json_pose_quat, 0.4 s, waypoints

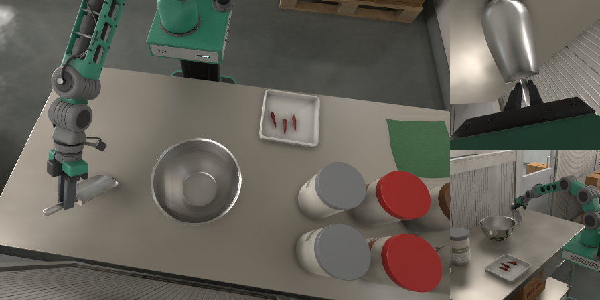R 805 -168 102, 73 -15 -67, 42 87 26, 18. Camera 883 292 836, -38 -5 -92, -15 99 1
{"arm": {"position": [0.805, -0.168, 0.102], "rotation": [0.406, 0.253, 0.878, 0.031], "gripper": 0.018}}

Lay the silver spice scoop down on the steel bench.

{"arm": {"position": [0.826, -0.183, 0.048], "rotation": [0.312, 0.301, 0.899, 0.063], "gripper": 0.001}}
